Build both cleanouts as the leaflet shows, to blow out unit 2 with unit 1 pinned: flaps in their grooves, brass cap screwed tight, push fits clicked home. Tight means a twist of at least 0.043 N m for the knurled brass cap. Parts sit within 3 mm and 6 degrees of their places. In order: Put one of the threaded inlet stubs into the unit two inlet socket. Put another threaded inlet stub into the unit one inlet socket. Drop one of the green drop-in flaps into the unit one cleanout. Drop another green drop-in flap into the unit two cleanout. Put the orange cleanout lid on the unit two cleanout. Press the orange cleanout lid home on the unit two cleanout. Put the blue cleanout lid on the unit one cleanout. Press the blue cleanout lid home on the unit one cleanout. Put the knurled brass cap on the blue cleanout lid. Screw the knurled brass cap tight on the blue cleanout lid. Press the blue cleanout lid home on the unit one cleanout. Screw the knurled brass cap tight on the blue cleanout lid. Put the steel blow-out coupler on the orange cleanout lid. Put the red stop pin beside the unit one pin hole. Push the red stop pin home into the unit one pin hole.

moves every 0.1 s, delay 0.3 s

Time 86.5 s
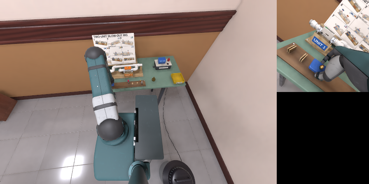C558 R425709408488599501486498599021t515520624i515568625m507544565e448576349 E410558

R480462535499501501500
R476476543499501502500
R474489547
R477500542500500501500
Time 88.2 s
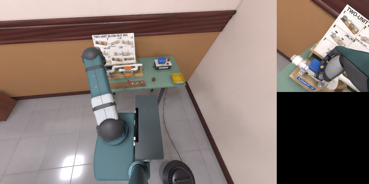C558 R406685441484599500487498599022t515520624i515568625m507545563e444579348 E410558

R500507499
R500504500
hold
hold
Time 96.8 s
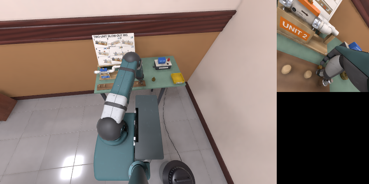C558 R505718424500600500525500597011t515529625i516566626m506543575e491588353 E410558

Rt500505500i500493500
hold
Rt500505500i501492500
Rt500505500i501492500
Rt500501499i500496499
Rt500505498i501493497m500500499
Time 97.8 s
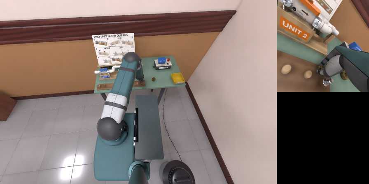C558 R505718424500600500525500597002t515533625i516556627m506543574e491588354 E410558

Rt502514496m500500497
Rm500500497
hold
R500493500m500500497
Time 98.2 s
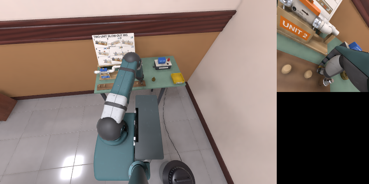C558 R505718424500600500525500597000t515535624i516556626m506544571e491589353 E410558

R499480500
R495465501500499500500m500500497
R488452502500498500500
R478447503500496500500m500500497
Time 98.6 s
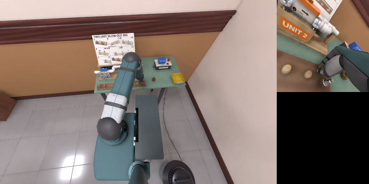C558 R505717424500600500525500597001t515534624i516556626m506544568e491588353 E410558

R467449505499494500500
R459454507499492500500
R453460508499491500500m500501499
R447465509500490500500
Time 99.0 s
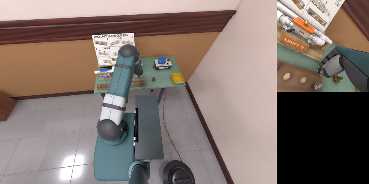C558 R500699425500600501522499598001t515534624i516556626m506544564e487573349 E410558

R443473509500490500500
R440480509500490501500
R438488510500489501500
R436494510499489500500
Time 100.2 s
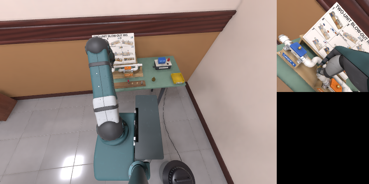C558 R431675436500600499479501598001t515534624i516556626m506545563e455565344 E410558

R472506504
R483503502501498501500
R493501500
hold
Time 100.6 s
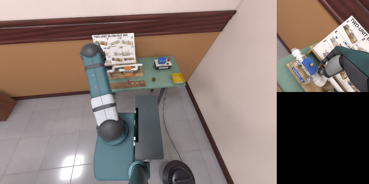C558 R410678440501600499468501595001t515534624i516556626m506545563e446573346 E410558

hold
hold
hold
R500504500
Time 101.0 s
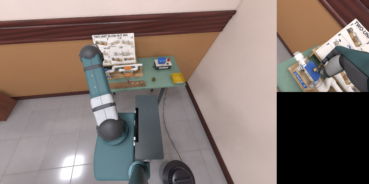C558 R406679440500600500466500594001t515534624i516556626m506545563e444575347 E410558

R499508500
R499510500
R499510500
R500509500
R500507500
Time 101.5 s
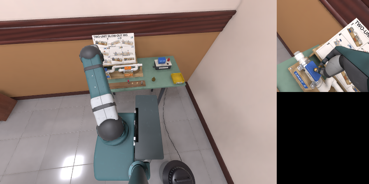C558 R406681440500600500466500594001t515534624i516556626m506545563e443576347 E410558

hold
R500502500
R500500500t503514496
hold
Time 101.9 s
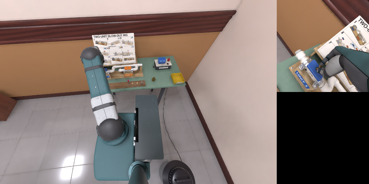C558 R406684440500600500466500594001t515535624i516556626m506545563e443578348 E410558

hold
Rt501510497i502490497m500500501
Rt500500499i500500499m500500502
Rt499495500i500505500
Rt497496500i503504500m500500503
Rt493499500i507501500
Rt490503500i509497500
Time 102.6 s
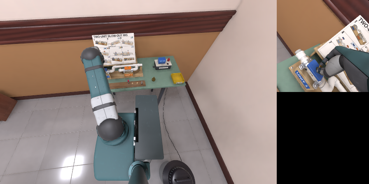C558 R406685440500600500466500594002t515534624i516557626m506545563e443579348 E410558

Rt491505500i509495500m500500502
Rt497507500i504494500
Rt504509499i498491498
Rt508511499i494488497
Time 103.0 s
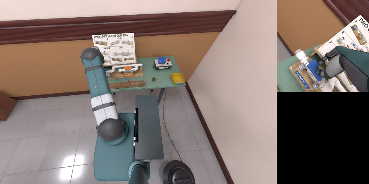C558 R406685440500600500466500594006t508531624i523559626m506545566e443579348 E410558

Rt511508499i495491497m500500501
hold
Ri497494497
Rt509509498
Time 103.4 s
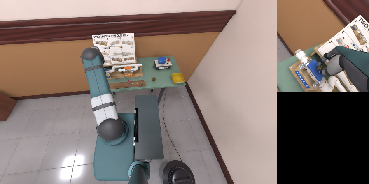C558 R406685440500600500466500594000t506537624i525551625m506545568e443579348 E410558

Rt509510497i497493497
Rt509511496i497492496
Ri496491496
Rt507512496
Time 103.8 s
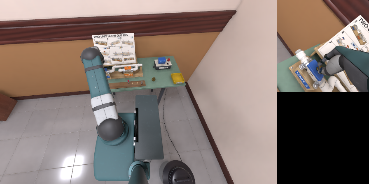C558 R406685440500600500466500594000t509536625i523553626m506545569e443579348 E410558

Rm500500501
Rt501500499i499501500
Rt499498499i499503500
Rt499495499i499505500
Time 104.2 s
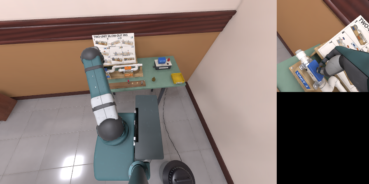C558 R405685440500600500466500594001t516534625i517555626m506545569e443579348 E410558

Rt498497500i501504500
Rt494498500i505502500
Rt490502500i509498500
Rt489505500i510495500
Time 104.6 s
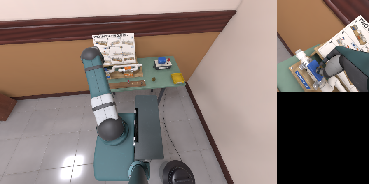C558 R406685440500600500466500594005t517532624i516558626m506545570e443579348 E410558

Rt492507500i506494500
Rt500508500i501493499
Rt507511499i496490497
Rt510511498i495488496
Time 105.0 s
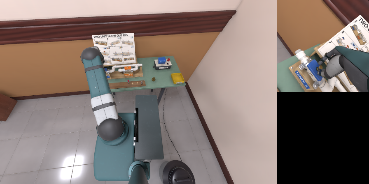C558 R406685440500600500466500594005t507532624i524558626m506545570e443579348 E410558

Rt510507499i496493498
hold
Rt510507498i496493497
Rt509509497
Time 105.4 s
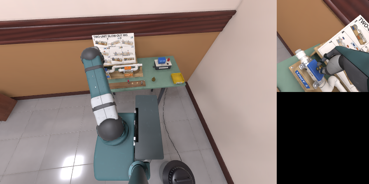C558 R406685440500600500466500594000t507538625i525551625m506545570e443579348 E410558

Rt509510496i496492496
Rt509511496
Rt508512496i497491496
hold
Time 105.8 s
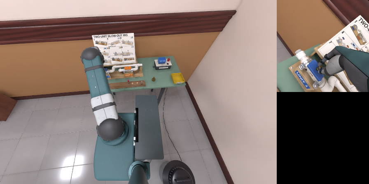C558 R406685440500600500466500594000t510535625i522553626m506545570e443579348 E410558

hold
Rt500499499i499502500
Rt499496500i499505500
R501500500t498495500i499505500
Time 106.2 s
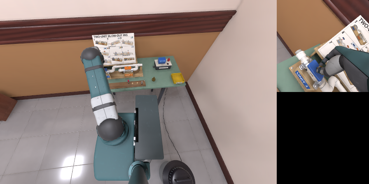C558 R406685440500600500466500594001t517534625i517556626m506545570e443579348 E410558

Rt495497500i503503500
Rt491500500i508500500
Rt488504500i510496500
Rt490506500i508495500
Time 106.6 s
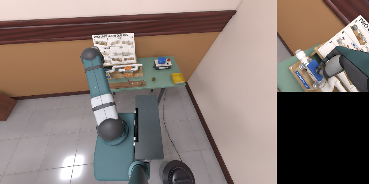C558 R406685440500600500466500594006t517531625i516559626m506545570e443579348 E410558

Rt498508499i503493499
Rt505510499i497491498
Rt510511498i495488497
Rt511507499i496492498
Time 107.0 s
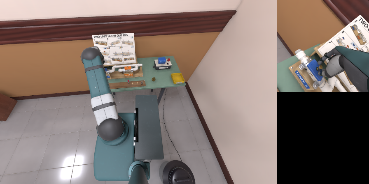C558 R406685440500600500466500594003t505533625i526557626m506545570e443579348 E410558

hold
Ri496493497
Rt509509497i496492496
Rt509510497
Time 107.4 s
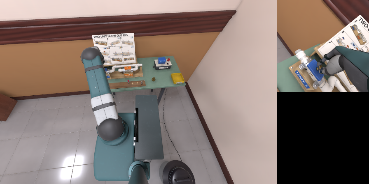C558 R406685440500600500466500594000t507538625i524552626m506545570e443579348 E410558

Rt509511496i497491496
Rt508512496
Ri498490496
Rt505513496
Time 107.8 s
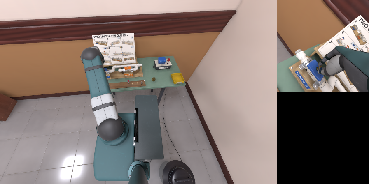C558 R406685440500600500466500594000t511535625i521554626m506545570e443579348 E410558

Rt501500500i499501500
Rt500497500i499504500
Rt499496500i499505500
Rt497497499i501503499
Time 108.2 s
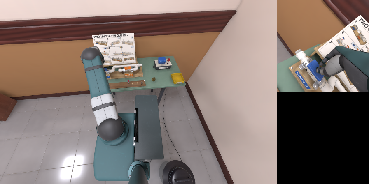C558 R406685440500600500466500594001t516534625i517556626m506545570e443579348 E410558

Rt493499499i506501500
Rt489503499i509498500
Rt489505500i509495500
Rt494506500i505494500
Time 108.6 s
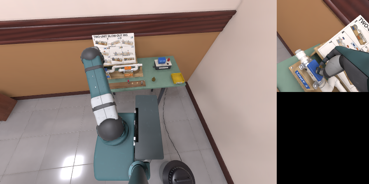C558 R406685440500600500466500594007t516531625i516560626m506545570e443579348 E410558

Rt502508500i500492499
Rt508511499i495489497
Rt510511498i495488496
Rt510507499i496493498
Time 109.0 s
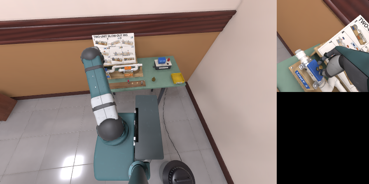C558 R406685440500600500466500594003t505533624i526557626m506545570e443579348 E410558

hold
Rt510508498i497493497
R500501500t510509497i497492496
Ri497491496
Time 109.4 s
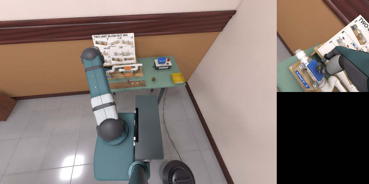C558 R406685440500600500466500594000t507537625i524552626m506545570e443579348 E410558

Rt510511496i497491496
Ri497490496
Rt509512496
hold
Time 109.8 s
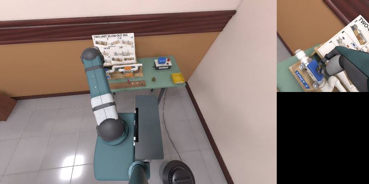C558 R406685440500600500466500594000t509535625i521555626m506545570e443579348 E410558

Rt503499500i500502500
Rt500496500i499505500
Ri500504500
Rt495498500i504502500
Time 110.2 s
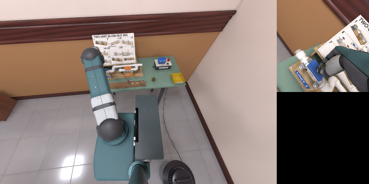C558 R406685440500600500466500594001t516534625i516556626m506545570e443579348 E410558

Rt490501500i508499500
Rt488504500i510496500
Rt492506499i508495499
Rt499508499i502493499
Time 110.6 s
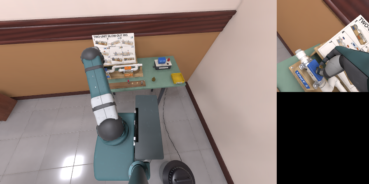C558 R406685440500600500466500594007t515531625i517560626m506545570e443579348 E410558

Rt506510499i497490498
Rt509511498i494488497
Rt510507499i495492498
Ri496493497
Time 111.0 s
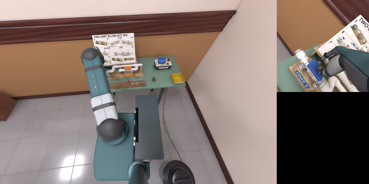C558 R406685440500600500466500594000t505536624i527555625m506545570e443579348 E410558

Rt510507498
Rt510509497
Ri497492496
Rt510511497i497491496
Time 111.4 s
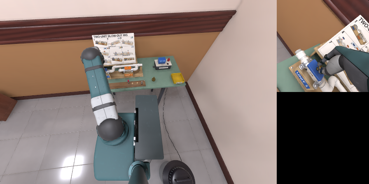C558 R406685440500600500466500594000t507537625i522553626m506545570e443579348 E410558

Ri497490496
Rt507512496i498489496
hold
Rt500500499i498501500
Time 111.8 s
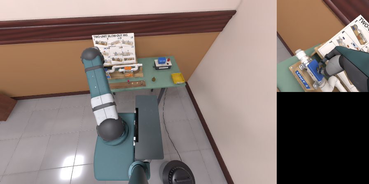C558 R406685440500600500466500594000t512535625i520555626m506545570e443579348 E410558

Rt499496500i499504500
Rt498495500i499505500
Rt496497499i502503499
Rt492500500i507501500
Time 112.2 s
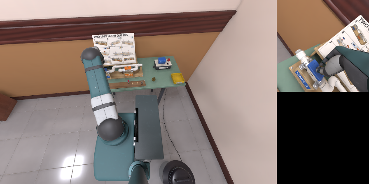C558 R406685440500600500466500594001t518534625i516556626m506545570e443579348 E410558

Rt489504500i510497500
Rt490506500i510495500
Rt496507499i504493499
Rt503509499i498491498
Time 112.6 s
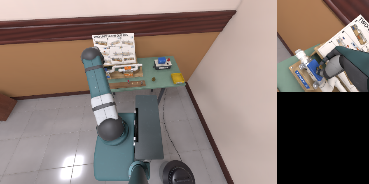C558 R406685440500600500466500594007t513530624i518560626m506545570e443579348 E410558

Rt508511498i494489497
Rt510508499
Rt510507499
Ri497493497
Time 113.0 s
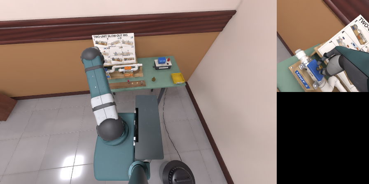C558 R406685440500600500466500594000t505537624i526553625m506545570e443579348 E410558

Rt510508498
Ri497492496
Rt509511496i497491496
Ri497490496
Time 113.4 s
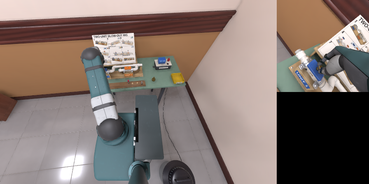C558 R406685440500600500466500594000t508536625i523553626m506545570e443579348 E410558

R500500500
Rt506513495i499489496
Rt501500499i498501500
Rt500498500i498503500
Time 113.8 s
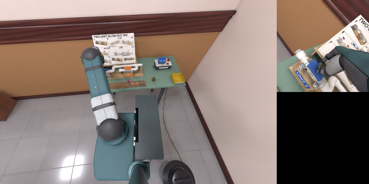C558 R406685440500600500466500594001t513534625i520555626m506545570e443579348 E410558

Rt499496500i499505500
Rt498497500i500504500
Rt494498500i505502500
Rt490502500i509498500
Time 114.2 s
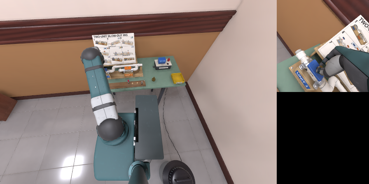C558 R406685440500600500466500594003t517533625i516558626m506545570e443579348 E410558

Rt489505500i510495500
Rt493507499i506494499
Rt500508499i500492499
Rt507510498i496490497
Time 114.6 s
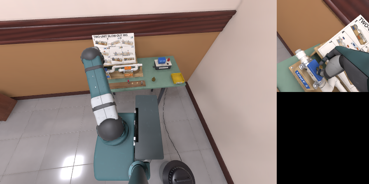C558 R406685440500600500466500594007t511530625i520560626m506545570e443579348 E410558

Rt510511499i495488497
Rt510507500i496493498
Rt510507499
Rt510508498i497493497
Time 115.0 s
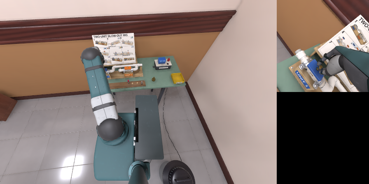C558 R406685440500600500466500594000t506538624i525552625m506545570e443579348 E410558

Ri497492496
Rt510510497
Rt509511496i497490496
Rt510512496
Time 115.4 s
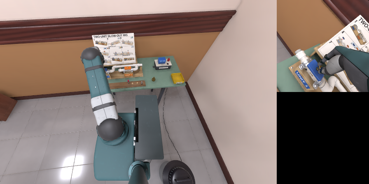C558 R406685440500600500466500594000t508536625i522554626m506545570e443579348 E410558

hold
hold
Rt502499499i499501499
Rt500496499i499504499
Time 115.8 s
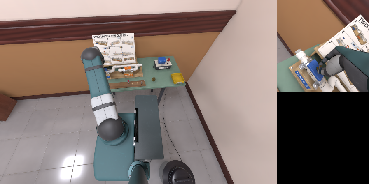C558 R406685440500600500466500594001t512534625i518556626m506545570e443579348 E410558

Rt499495499i499505499
R500500500t495497500i502503500
Rt491500500i507500500
Rt488504500i510496500
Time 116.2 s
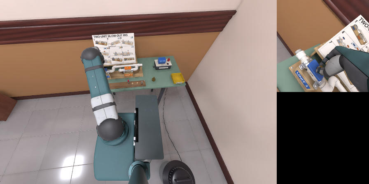C558 R406685440500600500466500594004t517533625i516558626m506545570e443579348 E410558

Rt490506500i509495500
Rt497508500i503493500
Rt505510499i497491498
Rt509512498i494488496
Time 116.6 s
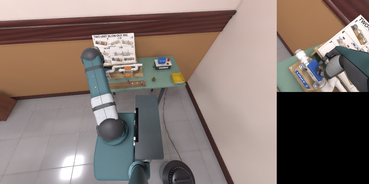C558 R406685440500600500466500594006t508531624i523559626m506545570e443579348 E410558

Rt511507499i496492498
Ri497493498
hold
Rt510508498i497492497
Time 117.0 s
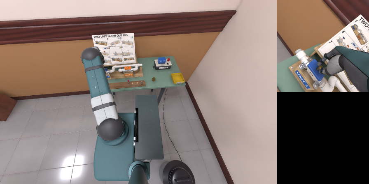C558 R406685440500600500466500594000t506538624i524552625m506545570e443579348 E410558

Rt510509497i497492496
Rt510510497i496491496
Rt510511496
Ri498490496
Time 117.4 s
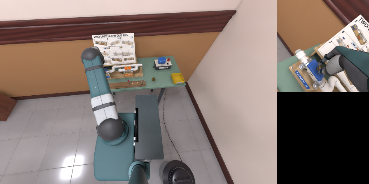C558 R406685440500600500466500594000t508536625i522553626m506545570e443579348 E410558

Rt506513495
Rt501500500i499501500
Rt500497500i499504500
Rt499496500i498505500
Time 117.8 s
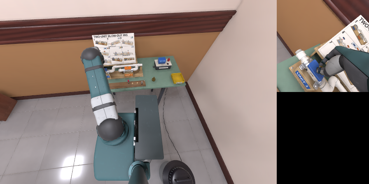C558 R406685440500600500466500594001t515534625i518555626m506545570e443579348 E410558

Rt497497499i500504499
Rt493499500i505501500
Rt489503500i510498500
Rt489505500i510495500
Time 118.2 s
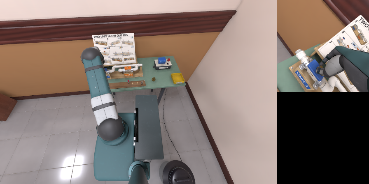C558 R406685440500600500466500594004t517532625i516558626m506545570e443579348 E410558

Rt494507499i505494499
Rt502508499i499492498
Rt508511499i495489498
Rt510511498i495489497
